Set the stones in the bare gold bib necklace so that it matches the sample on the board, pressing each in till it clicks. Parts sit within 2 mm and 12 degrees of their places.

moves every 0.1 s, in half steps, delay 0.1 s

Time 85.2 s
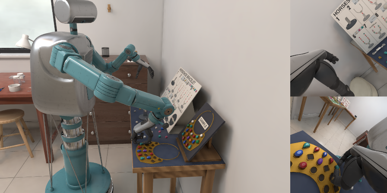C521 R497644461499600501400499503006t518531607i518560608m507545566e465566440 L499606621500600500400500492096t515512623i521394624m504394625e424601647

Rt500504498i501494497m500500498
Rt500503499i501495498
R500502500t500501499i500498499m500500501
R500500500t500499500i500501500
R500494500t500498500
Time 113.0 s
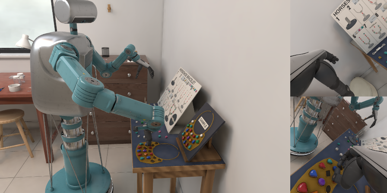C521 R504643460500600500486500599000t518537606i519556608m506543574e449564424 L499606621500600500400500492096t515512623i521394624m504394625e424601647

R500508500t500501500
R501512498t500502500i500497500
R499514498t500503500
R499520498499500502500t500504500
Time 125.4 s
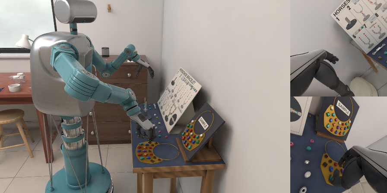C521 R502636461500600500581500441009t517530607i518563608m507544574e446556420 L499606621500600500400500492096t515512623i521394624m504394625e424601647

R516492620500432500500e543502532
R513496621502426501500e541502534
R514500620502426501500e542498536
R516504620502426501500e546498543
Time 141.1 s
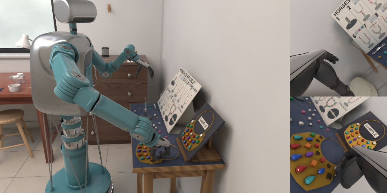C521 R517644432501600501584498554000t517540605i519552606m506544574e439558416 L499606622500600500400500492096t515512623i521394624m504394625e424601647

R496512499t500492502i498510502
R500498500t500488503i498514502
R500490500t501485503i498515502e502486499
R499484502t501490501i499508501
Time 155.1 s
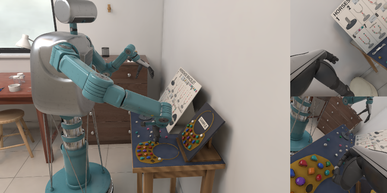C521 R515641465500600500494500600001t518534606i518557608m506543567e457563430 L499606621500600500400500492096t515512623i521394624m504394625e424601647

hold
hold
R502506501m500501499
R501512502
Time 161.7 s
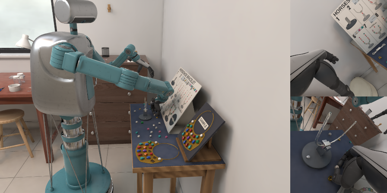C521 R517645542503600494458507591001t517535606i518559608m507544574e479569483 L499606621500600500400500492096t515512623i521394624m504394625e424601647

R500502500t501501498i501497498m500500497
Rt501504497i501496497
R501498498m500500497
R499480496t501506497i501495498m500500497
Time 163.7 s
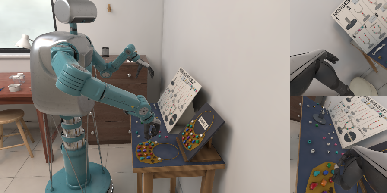C521 R508636458495600495570507571002t518534606i519557608m507545563e439551416 L499606621500600500400500492096t515512623i521394624m504394625e424601647

R498532460
R500520484
hold
R500502500
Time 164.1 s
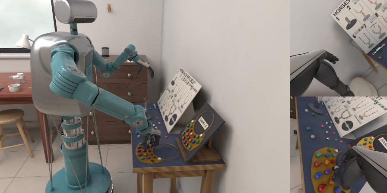C521 R507642447495600496575506565002t518534606i519557608m507545563e436553414 L499606621500600500400500492096t515512623i521394624m504394625e424602647

hold
hold
R501506502500504500500
R501512502500508500500
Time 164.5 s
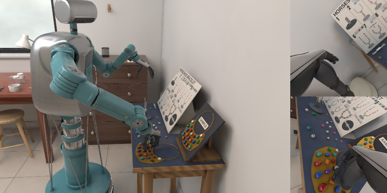C521 R507642447495600496575506566002t518534606i519557608m507545563e436553414 L499606621500600500400500492096t515512623i521394624m504394625e424602647

R499512502
R500510500
R500508500
R500506500
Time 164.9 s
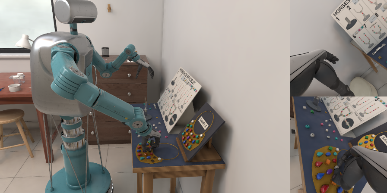C521 R507644447495600496577507563002t518534606i519557608m507545563e437553415 L499606621500600500400500492096t515512623i521394624m504394625e424602647

hold
hold
Rt500503499i500497499
R500498500t499500500i500499500
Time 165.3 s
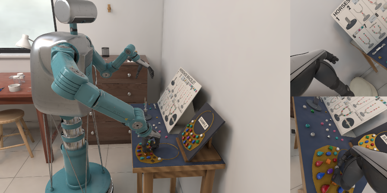C521 R507645447495600496577506563002t518534606i519557608m507545563e437553415 L499606621500600500400500492096t515512623i521394624m504394625e424602647

R500492500t500499500i500501500
R500486500t500498500i500502500
R500488500
Rt501500500i499503500m500499505
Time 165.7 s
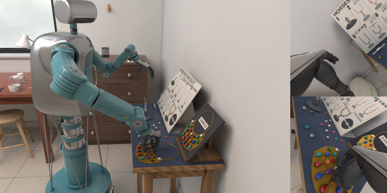C521 R507643447495600496577506563004t518533606i519559608m507545563e436553414 L499606621500600500400500492096t515512623i521394624m504394625e424602647

Rt500501500m500500506
Rm500500507
Rt499502500i500497500m500500508
R500500500503500495500t500505500i501495500
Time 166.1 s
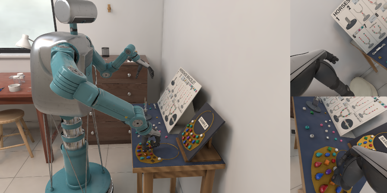C521 R507643447495600496577506563004t518534606i518560608m507544571e436553414 L499606621500600500400500492096t515512623i521394624m504394625e424602647

R498500499509500490500
R497502497i500495500
R499504498i500495500
R500508500t500501500i501495500
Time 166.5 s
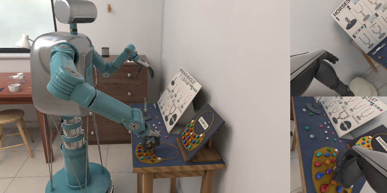C521 R507643447500600500578501563000t518538606i519555608m507544574e434553414 L499606621500600500400500492096t515512623i521394624m504394625e424602647

R500512500t500501500
R498514499t500503500i500498500
R494518498500500500500
R493524496t500503501
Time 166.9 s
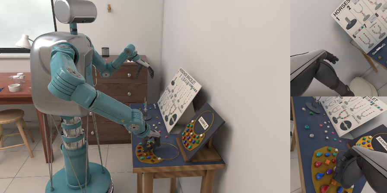C521 R508644448500600500578500563000t518539606i519551607m507544575e435554414 L499606622500600500400500492096t515512623i521394624m504394625e424602647

R493526494t500503501
R493528496
hold
hold
R497512497t500493501i498510501
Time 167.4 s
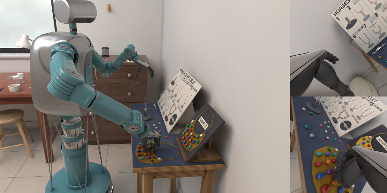C521 R507644448501600500578499563000t518540605i519552606m507544575e435554414 L499606622500600500400500492096t515512623i521394624m504394625e424602647

R498498499t500489503i498514502
R500490500t500487503i498516502
R499484502t500490502i499508501
R502474507500498500500t500499499i500500499
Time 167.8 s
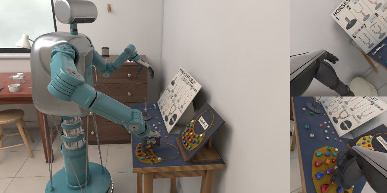C521 R507643447500600500578500563008t518531607i518564608m507544575e434554414 L499606621500600500400500492096t515512623i521394624m504394625e425602647

R508464517500494500500t500502499i500496500
R520464542500484500500t500503499i500496500
R529472572500472500500e548494521
R540488599500458500500
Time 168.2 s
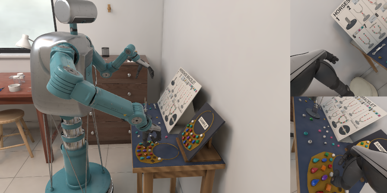C521 R509637452500600500574500567009t517530607i518564608m507544575e435552414 L499606621500600500400500492096t515512623i521394624m504394625e425602647

R546502609500448500500t500501500
R542524600500452500500
R532538581500464500500
R518546548500478500500
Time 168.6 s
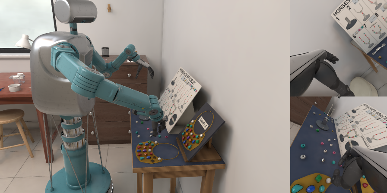C521 R518637473500600500548500588007t517531607i518563608m507544575e452556424 L499606621500600500400500492096t515512623i521394624m504394625e424601647

R507542520501490498500
R501528504501496498500
hold
hold
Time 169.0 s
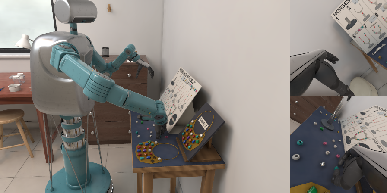C521 R521645480500600500538500593007t517532607i518563608m507544575e458562431 L499606621500600500400500492096t515512623i521394624m504394625e424601647

hold
Rt500504500i501495500
R501502498
Ri501495500
R501502498499500502500t500502500i500494500
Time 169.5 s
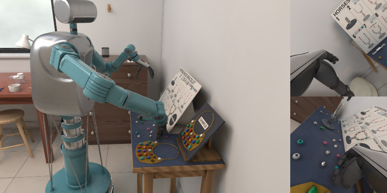C521 R521645479500600500538500593003t517534607i518559608m507544575e458563431 L499606621500600500400500492096t515512623i521394624m504394625e424601647

Rt500498499i500498499
Rt500501498i500497497m500500498
R498502499m500500497
R498498501t501504498i501497498e502492499
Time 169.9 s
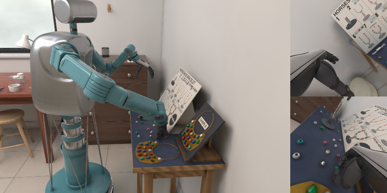C521 R521646479500600499538501593002t517533606i518557608m507544574e458563431 L499606621500600500400500492096t515512623i521394624m504394625e424601647

R498482499m500500497e500484494
R500466492t501504498i501495498m500500497e495478488
R494456467500502500500t500505498m500500497
R489456441502504501500i500494498m500500497
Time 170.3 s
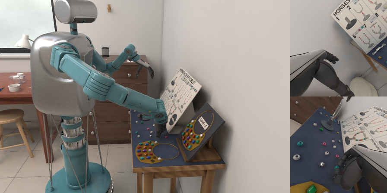C521 R520641478500600499538501593002t518534606i519557608m507544570e456558428 L499606621500600500400500492096t515512623i521394624m504394625e424601647

R486466413502504501500
R481482393500504500500t501506497i501494497m500500497
R479494385500506500500
R478502387500506500500m500500497e463496476
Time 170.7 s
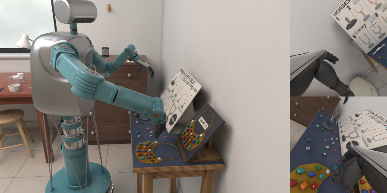C521 R517635462500600500541500591002t517534606i518557608m507544567e448557422 L499606621500600500400500492096t515512623i521394624m504394625e424601647

R481514398500504500500e474498487
R485522417500504500500m500500497
R490530446
R495530472
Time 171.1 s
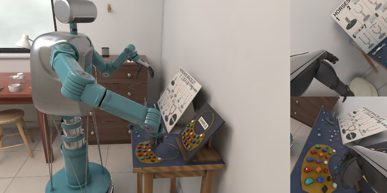C521 R513637440500600501544499590002t518534606i518557608m507544564e443557418 L499606621500600500400500492096t515512623i521394624m504394625e424601647

R498520491
R501508498
R500502500
hold
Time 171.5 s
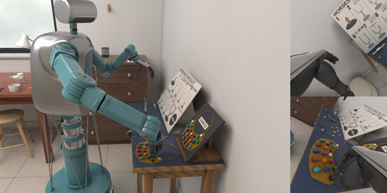C521 R512642436500600501544500590002t518534606i518557608m507544563e443559419 L499606621500600500400500492096t515512623i521394624m504394625e424601647

hold
R501506502
R501514502
R501514502
R502510501
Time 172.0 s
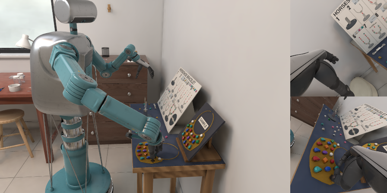C521 R512644437500600500544500590002t518534606i518557608m507544563e444560419 L499606621500600500400500492096t515512623i521394624m504394625e424601647

R500508500
R498506499
hold
R500504500
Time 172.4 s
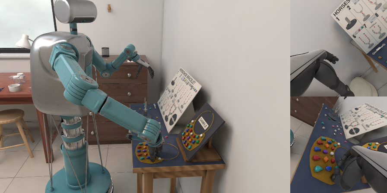C521 R512645437500600500544500590002t518534606i518557608m507544563e444561420 L499606621500600500400500492096t515512623i521394624m504394625e424601647

hold
hold
R500502500t500503499i501497499
R500500500t499500500i500499500
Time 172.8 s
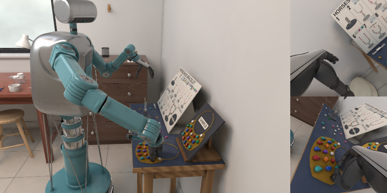C521 R512645437500600500544500590002t518534606i518557608m507544563e444561420 L499606621500600500400500492096t515512623i521394624m504394625e424601647

R500492500t500499500i500501500
R498486499t500498500i499502500
hold
R500496500t500499500i499503500m500499505
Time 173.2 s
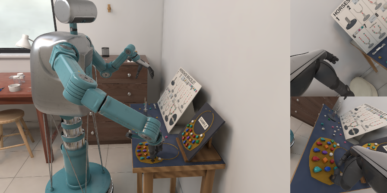C521 R512643437500600500544500590003t518533606i518558608m507544563e444560419 L499606621500600500400500492096t515512623i521394624m504394625e424601647

Rt500501500i500502500m500499506
Rm499501507
Rt500503500i500497500m499501508
Rt500505500i501495500
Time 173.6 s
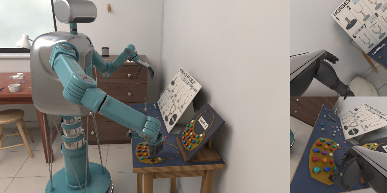C521 R512643437500600500544500590004t518533606i518560608m506544569e444560419 L499606621500600500400500492096t515512623i521394624m504394625e424601647

R501500498498500499500
Ri501495500
R501502498i500495500
R500508500t500501500
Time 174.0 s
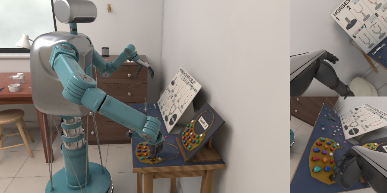C521 R512643436500600499544500590000t518537606i519555608m506544574e443560419 L499606621500600500400500492096t515512623i521394624m504394625e424601647

R500512500t500502500i500497499
R498516499t500504500
R495520497
R495524497
